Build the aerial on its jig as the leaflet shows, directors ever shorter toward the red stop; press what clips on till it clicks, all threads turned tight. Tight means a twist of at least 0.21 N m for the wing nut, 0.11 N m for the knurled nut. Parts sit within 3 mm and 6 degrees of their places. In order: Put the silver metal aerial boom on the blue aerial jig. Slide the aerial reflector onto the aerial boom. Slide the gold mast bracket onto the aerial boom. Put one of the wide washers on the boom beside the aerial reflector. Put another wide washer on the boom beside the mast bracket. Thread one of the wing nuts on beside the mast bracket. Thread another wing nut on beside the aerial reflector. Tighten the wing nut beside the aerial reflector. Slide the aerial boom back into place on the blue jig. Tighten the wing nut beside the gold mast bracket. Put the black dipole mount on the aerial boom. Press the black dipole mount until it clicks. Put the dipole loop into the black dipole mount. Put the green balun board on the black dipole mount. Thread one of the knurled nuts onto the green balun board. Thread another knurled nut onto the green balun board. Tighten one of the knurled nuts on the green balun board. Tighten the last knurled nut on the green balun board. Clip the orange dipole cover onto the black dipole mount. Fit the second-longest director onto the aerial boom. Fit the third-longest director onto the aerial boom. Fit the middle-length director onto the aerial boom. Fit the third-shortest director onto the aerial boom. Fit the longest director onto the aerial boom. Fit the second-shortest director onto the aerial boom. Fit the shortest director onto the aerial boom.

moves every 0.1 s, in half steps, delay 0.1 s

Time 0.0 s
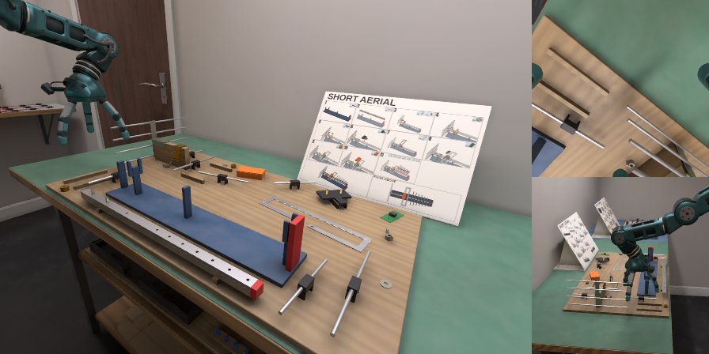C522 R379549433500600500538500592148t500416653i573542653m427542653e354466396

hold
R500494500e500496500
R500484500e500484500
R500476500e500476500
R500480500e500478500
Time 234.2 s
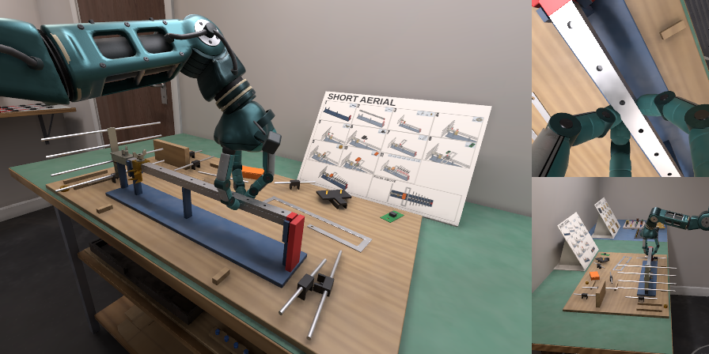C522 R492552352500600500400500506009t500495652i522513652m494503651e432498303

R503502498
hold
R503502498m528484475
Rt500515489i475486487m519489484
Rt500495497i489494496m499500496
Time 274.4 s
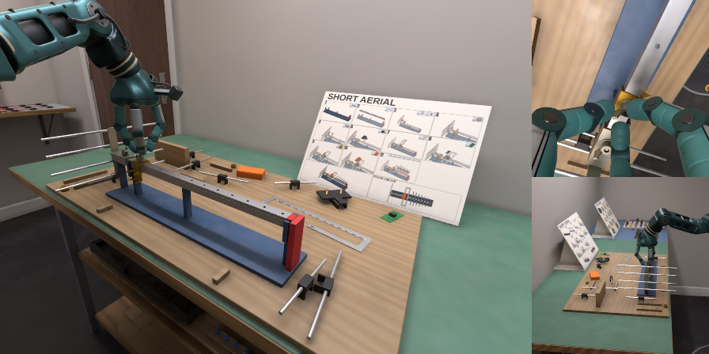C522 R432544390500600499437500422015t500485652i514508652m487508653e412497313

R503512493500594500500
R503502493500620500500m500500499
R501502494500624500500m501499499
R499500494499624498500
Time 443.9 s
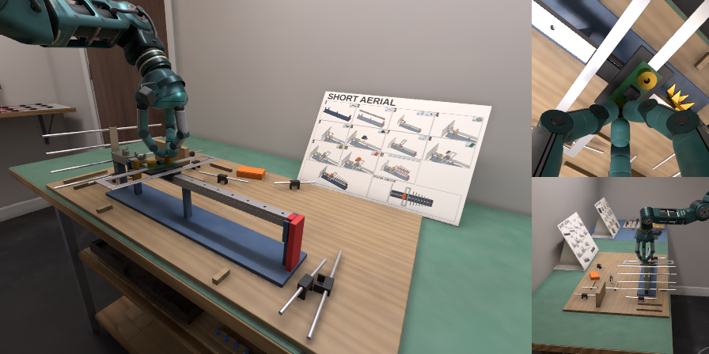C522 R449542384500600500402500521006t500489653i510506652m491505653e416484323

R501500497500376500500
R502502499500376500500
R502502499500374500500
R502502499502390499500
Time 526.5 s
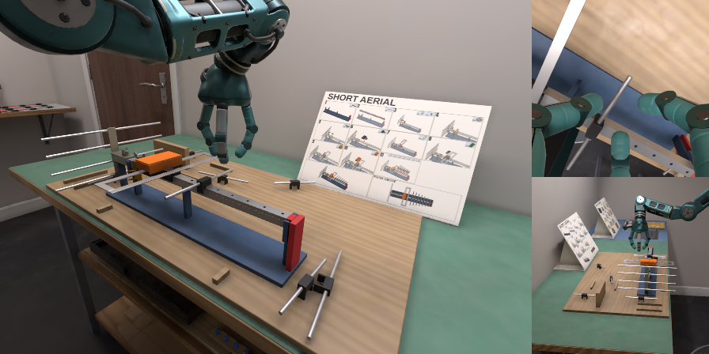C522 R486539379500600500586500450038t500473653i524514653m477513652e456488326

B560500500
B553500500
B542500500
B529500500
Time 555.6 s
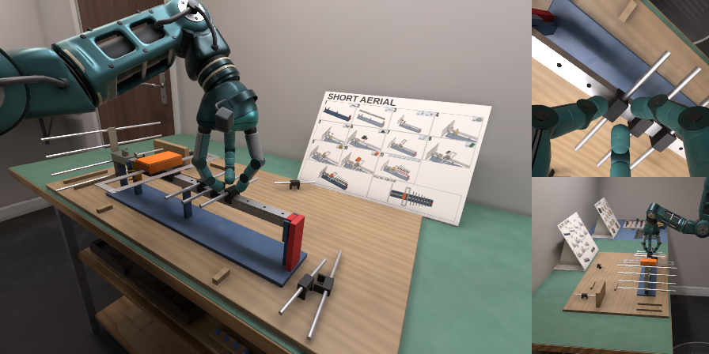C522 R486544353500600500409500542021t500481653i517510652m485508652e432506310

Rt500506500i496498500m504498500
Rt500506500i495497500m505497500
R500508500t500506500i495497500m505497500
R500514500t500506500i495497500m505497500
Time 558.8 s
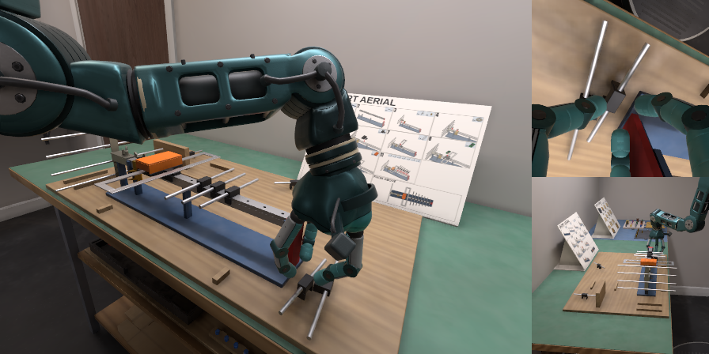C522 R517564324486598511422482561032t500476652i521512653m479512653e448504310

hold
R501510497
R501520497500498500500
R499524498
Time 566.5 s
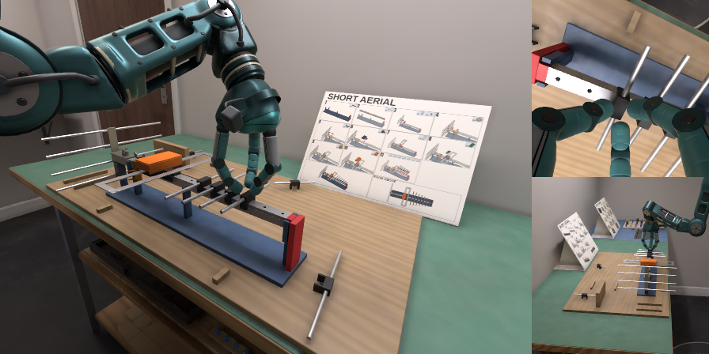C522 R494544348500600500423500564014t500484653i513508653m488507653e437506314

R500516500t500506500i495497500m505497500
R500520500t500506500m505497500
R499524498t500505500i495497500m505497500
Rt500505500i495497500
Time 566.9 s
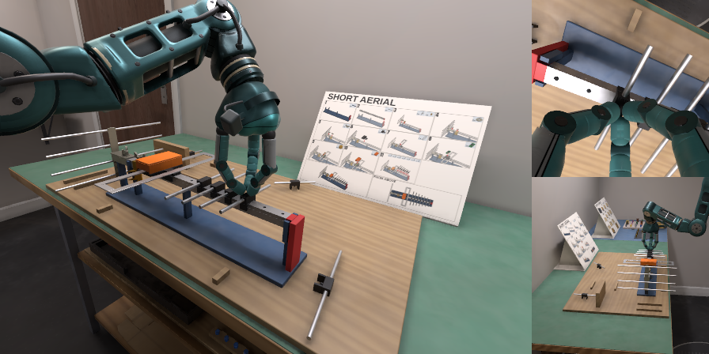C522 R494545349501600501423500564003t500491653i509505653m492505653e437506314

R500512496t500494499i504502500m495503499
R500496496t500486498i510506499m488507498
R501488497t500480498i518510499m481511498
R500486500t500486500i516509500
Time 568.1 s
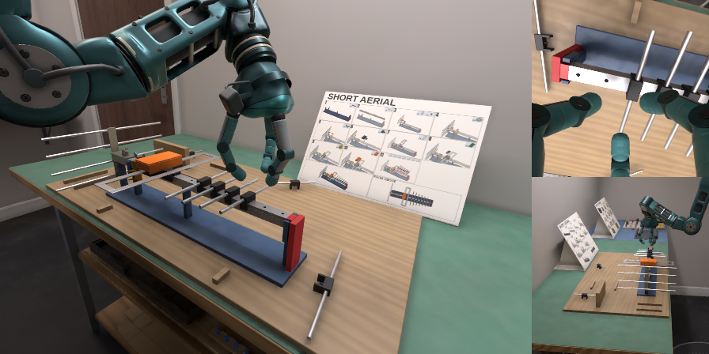C522 R503537349507600504445501583042t500471653i526515653m475515652e445503320

R603496506518562477500
R598500505522562479500
R589502503526562481500
R579504502531560485500
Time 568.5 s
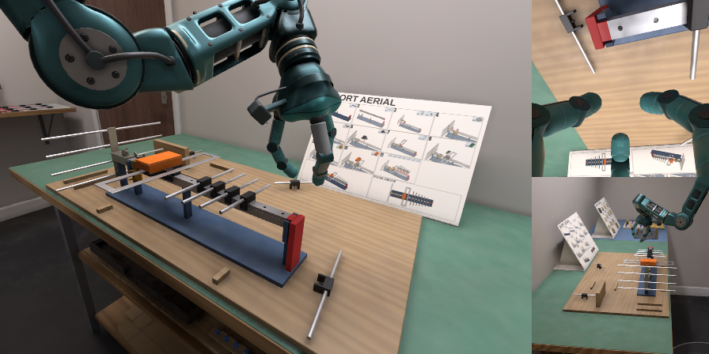C522 R524537351524596512486491599042t500471653i526515653m475515652e456499324

R572506502532560487500
R562506501534560490500
R553506505536558494500
R545504505536558497500
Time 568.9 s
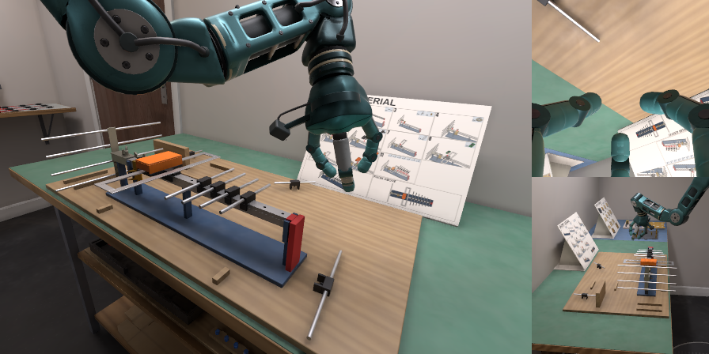C522 R538538352538590522526467591042t500471653i526515653m475515652e464495324

R538504504535558499500
R532504502534560502500
R524504501535560507500
R522502501534560509500
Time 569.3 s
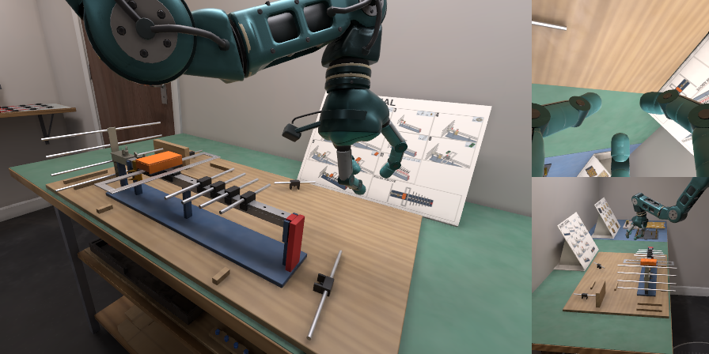C522 R545539353546585525557450566042t500471653i526515653m475515652e469494323

R515504498533558512500
R510504496531558516500
R506502494528560518500
R502500492525560522500
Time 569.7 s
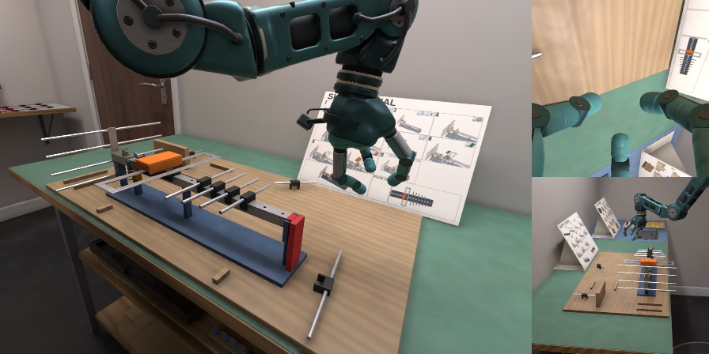C522 R548540352548584524581447523042t500471653i526515653m475515652e472492321

R497502488525558525500
R493500485524558527500
R489500483522558528500
R485498479520558532500
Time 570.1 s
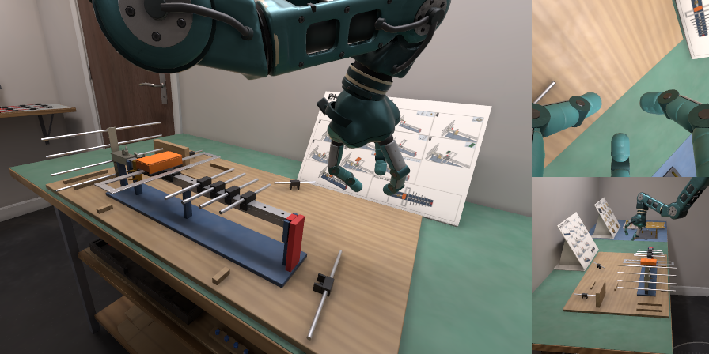C522 R546540349540590519590466473042t500471653i526515653m475515652e476490317

R481498474518556536500
R478496472515556535500
R475496468512556538500
R471496464508556540500
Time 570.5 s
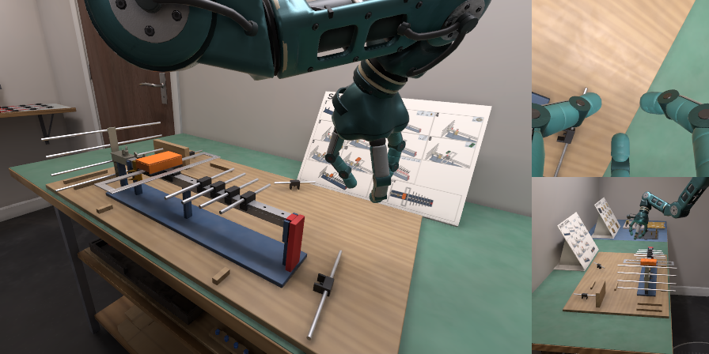C522 R542539344526595516579489439042t500471653i526515653m475515652e477490313

R467494459507556541500
R461496453501556539500
R458498448497556540500
R457520449494550539500
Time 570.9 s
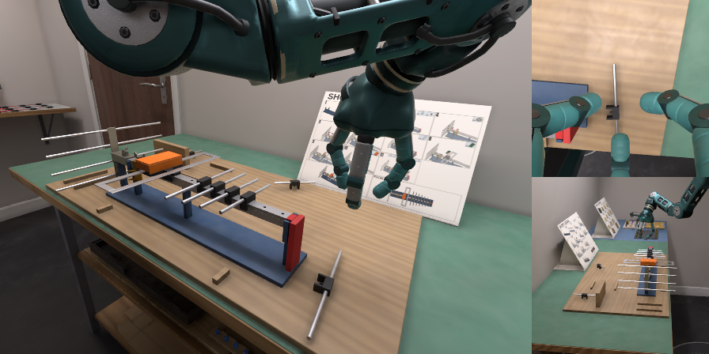C522 R533538334500599512543511411042t500471653i526515653m475515652e476492307

R454560453492542536500
R465594463491536527500
R486606478491534515500
R501596487494530506500
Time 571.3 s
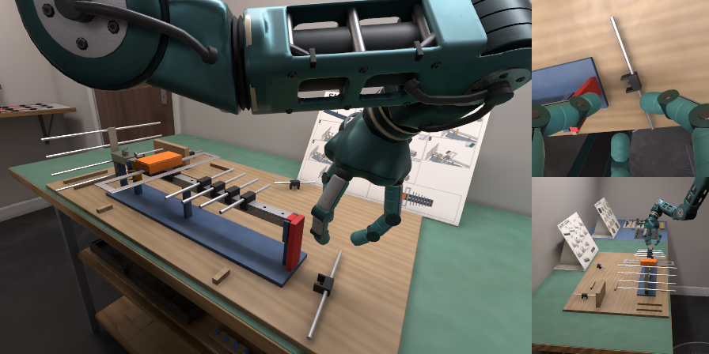C522 R526555326483598509514511402042t500471653i526515653m475515652e473494304

R506576494497522502500
R504550495497512499500
R502522499
hold
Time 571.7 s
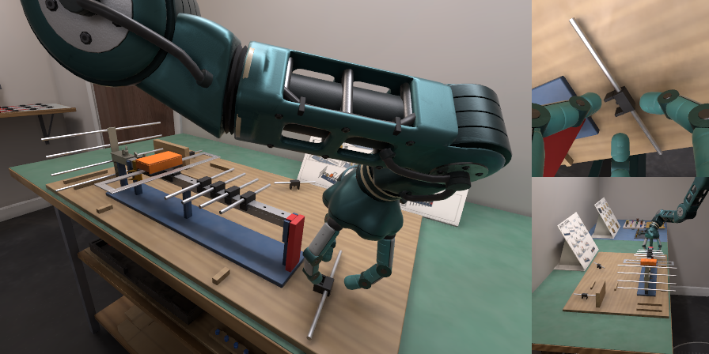C522 R527566325482598509503510401042t500471653i526515653m475515652e474493303

R500500500
hold
hold
R498510501500496500500
R498522501500492500500
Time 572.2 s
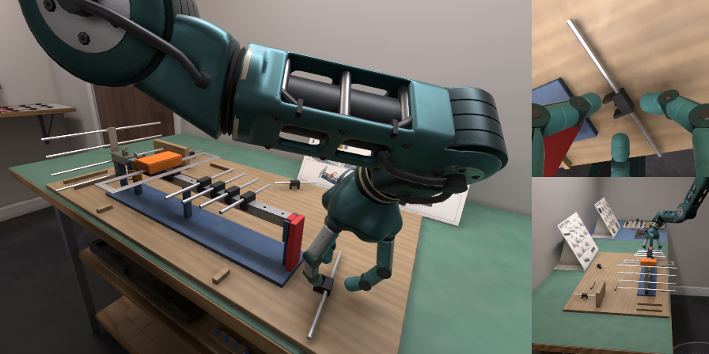C522 R527566325483598509504509401042t500471653i526515653m475515652e474493303

R498526501
R501522502
R500516500500498500500
R500510500
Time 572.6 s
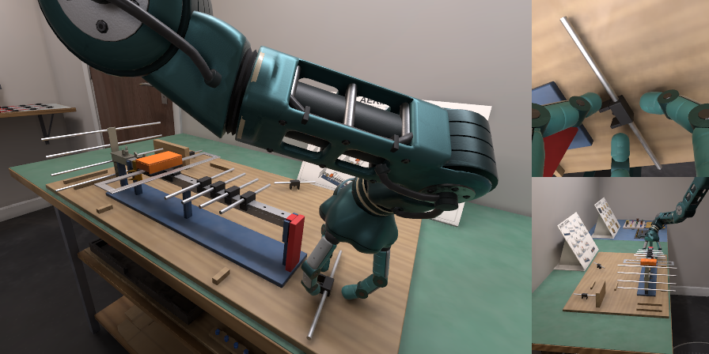C522 R527571325483598508507509401041t500471653i525514652m475515652e478490303

R498508501
hold
Ri503502502
Rt500504500i501501502m502499500
Rt500506500i499499502m504498500
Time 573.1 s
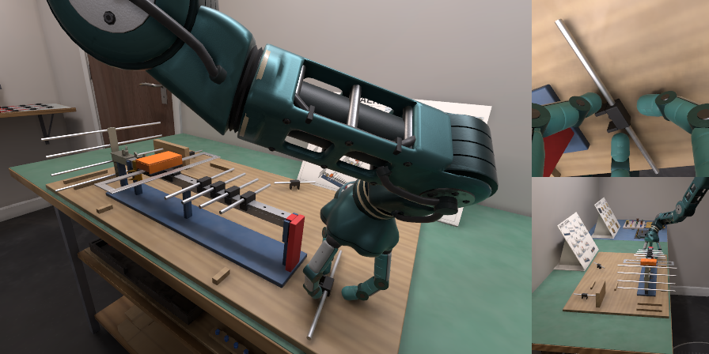C522 R527572325484598508508509401040t500471653i523513651m475515652e478490303

Rt500506499
Rt500506499i498499501m504498500
Rt500505500i497498501m504498500
Rt500499500m501500500
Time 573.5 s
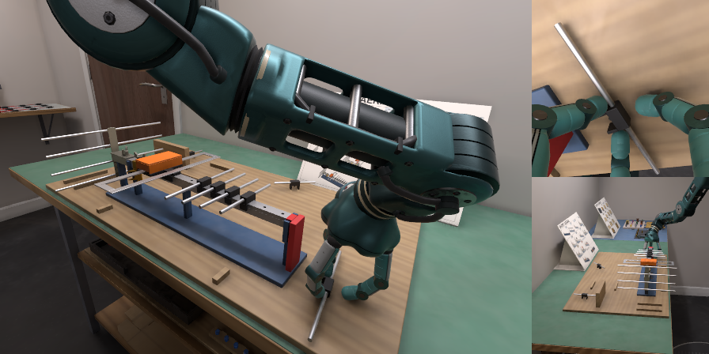C522 R528572324484598508508509401031t500478652i521512652m478513653e478490303

hold
Rt500499500i496498501
Ri496498500
Ri496498500
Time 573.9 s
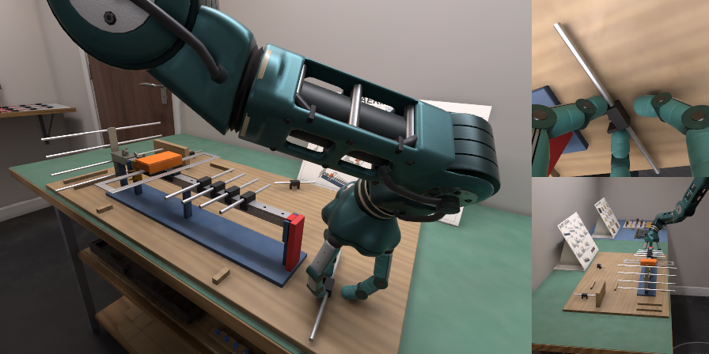C522 R528571324484598508508509401031t500477653i520511652m478512653e478490303

Ri495497500
hold
Ri496498500
Ri496498500
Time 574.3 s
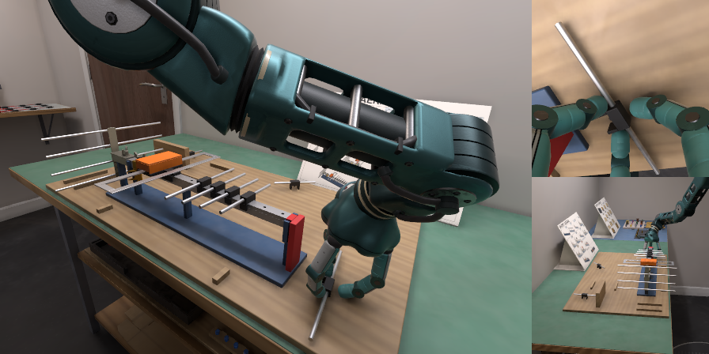C522 R528572325484598508508509401028t500477653i516509652m478512653e478490303

Ri496498500
Ri496498501
Ri496498501
Ri496498500
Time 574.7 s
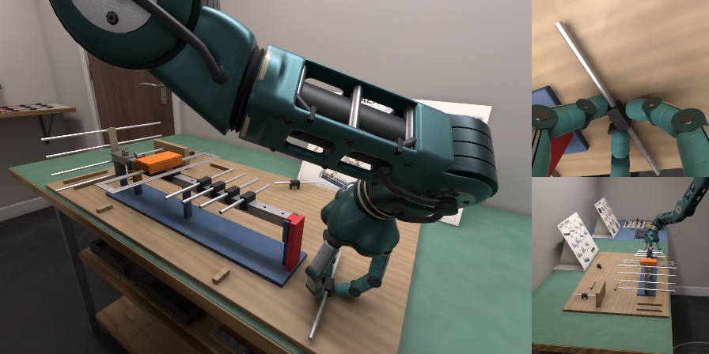C522 R528572325484598508508509401025t500477653i512507653m478512653e478490303

Ri495497500
Ri495497500
Rt500502499i499499499m502499499
Rt500506498i494497496m507496498
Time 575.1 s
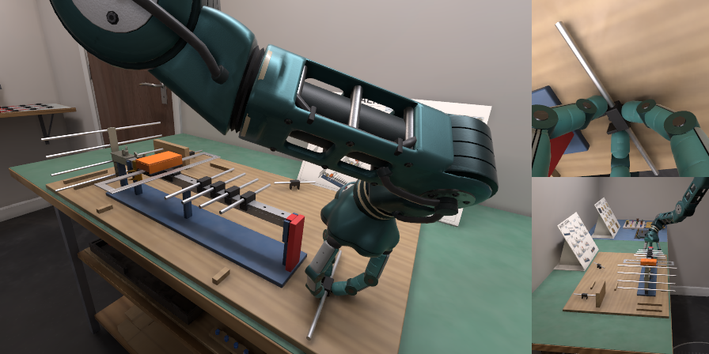C522 R528572325484598508508509401023t500477653i509505653m478512653e478490303

Rt500510496i489494493m512493495
Rt500512495i487492491m514492493
hold
Rm513493494
Ri488493492
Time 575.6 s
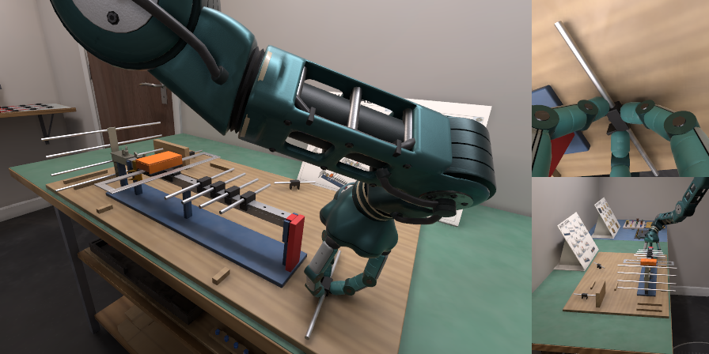C522 R527572325483598508508510401019t500479652i508505652m480511652e478490303

Ri488493493
hold
R498498501
R498478501
R501454502503498498500t500509496i490494494m511494495
R510440505513484487500t500507497i492495495m509496496
R518438510524470478500t500508497i491495495m510495496
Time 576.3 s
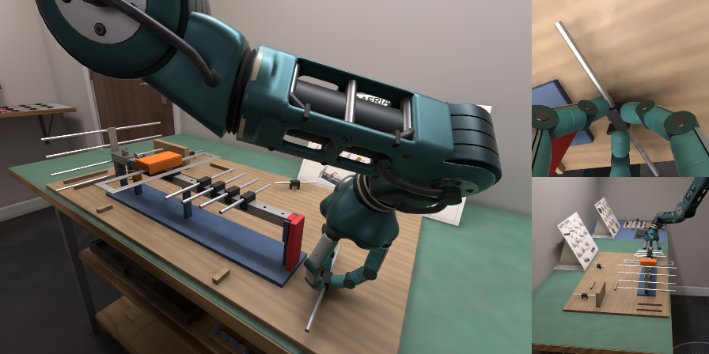C522 R527568325483598509508510401019t500479652i508505652m480511652e475492303

R526448512532460468500t500510496i489494494m512494495
R528462515534454464500t500511496i488493493m513493494
R529470517532454461500m513493494
R528470518530456458500m513493494
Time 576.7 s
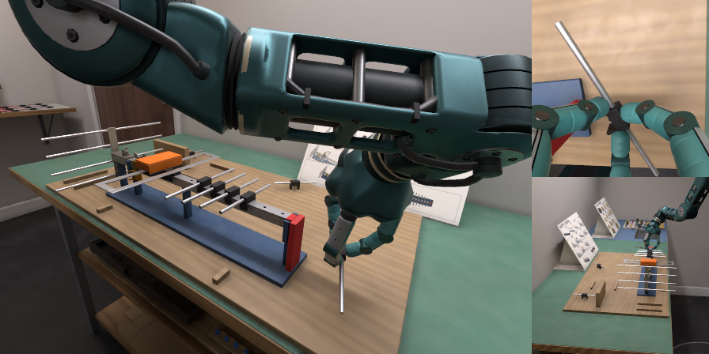C522 R532557328499596527537525411019t500479652i508505652m480511652e475492301

R526470519528456454500m514493494
R526468519527456453500
R528468518526458451500
R529470520524462447500t500511495m513494494
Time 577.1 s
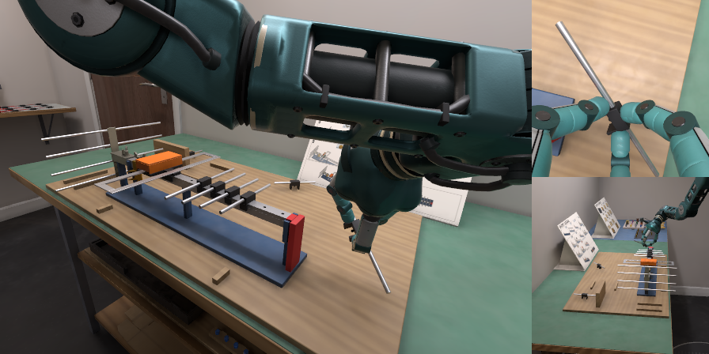C522 R538550333516586549571524434019t500479652i508505652m480511652e477491299

R529472520523464446500m514494494
R527472521521466442500t500509496i491494494m512495495
R527470521520468441500t500507497i493496496m510496496
R528470522518470439500m510496496
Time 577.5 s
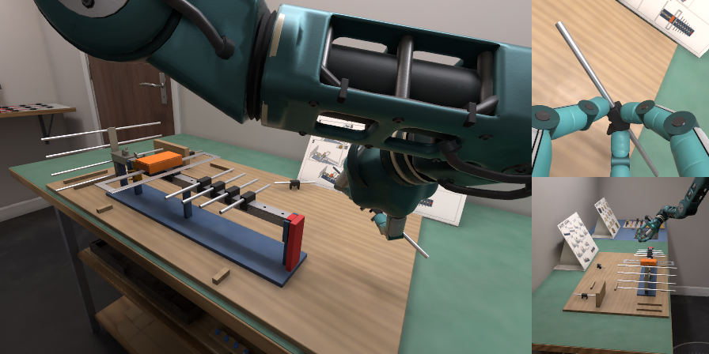C522 R545543338532563570592497461019t500479652i508505652m480511652e479489298

R528470522516474438500m510496496
R525472522514478439500m510496496
R522478520512484448500m510496496
R517482515510490459500m510496496
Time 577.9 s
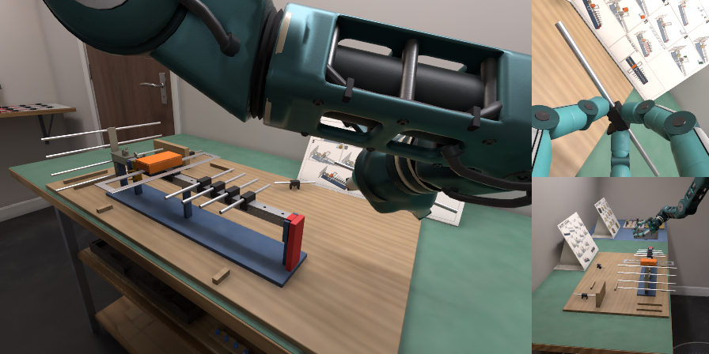C522 R551536343540538583589461475019t500479652i508505652m480511652e481488298

R510490508505494478500m510496496
R502496503502498492500m510497496
Rm510497496
Rm510497496
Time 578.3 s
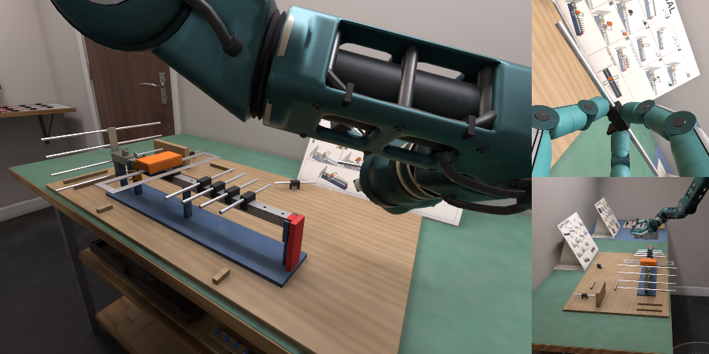C522 R553534345542529586583450476019t500479652i508505652m480511652e481488298

Rm510497496
R500508500m510497496e500508500
R500522500m510497496e500522500
R500536500m510497496e500536500
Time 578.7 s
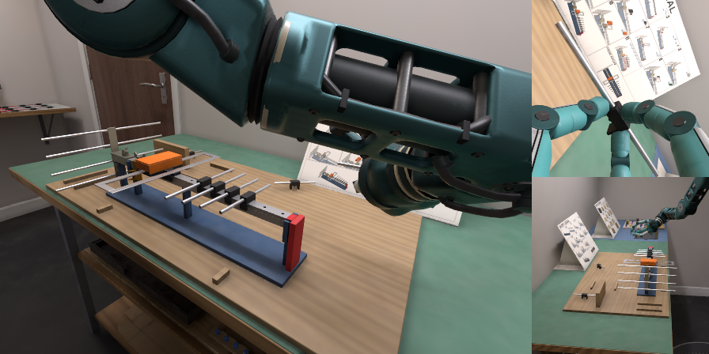C522 R552535345542529586583450476019t500479652i508505652m480511652e481488298

R502548499m510497496e502540499
R502554499m510497496e506540499
R500552500m510497496e504540500
R500546500m510497496e500542500
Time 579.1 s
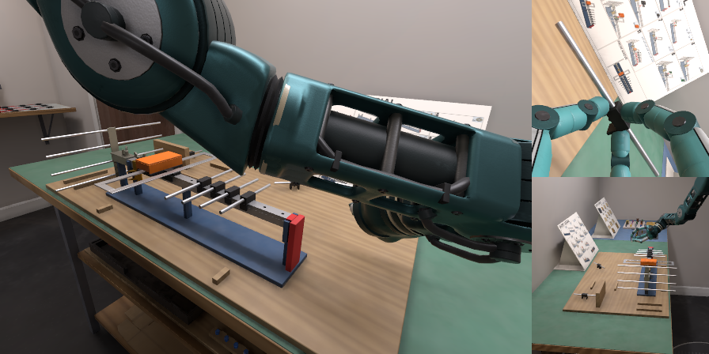C522 R553546345542529586583450476019t500479652i508505652m480511652e481496298

R500542500m510497496e498546501
R500542500t500508496m510497496e498546501
R498542501m510497496e498546501
R500544500m510497496e500544500
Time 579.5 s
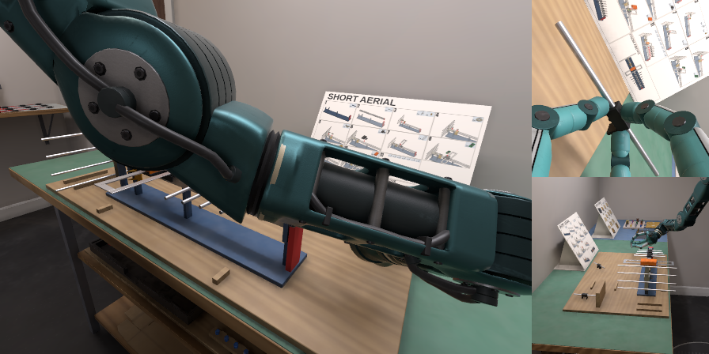C522 R553555345542529586583450476019t500479652i508505652m480511652e481505298

R500546500m510497496e500544500
R500540500m510497496e497546499
R500526500m510497496e493546500
Rm510497496
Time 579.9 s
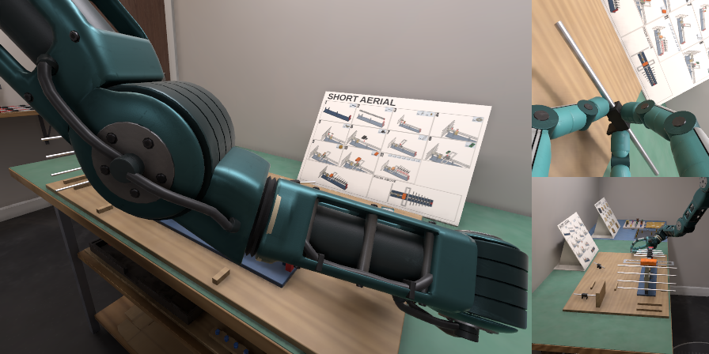C522 R553564345542529586583450476019t500479652i508505652m480512652e481515298

R500502500m510497496
Rm510497496
Rm510497496
Rm510497496
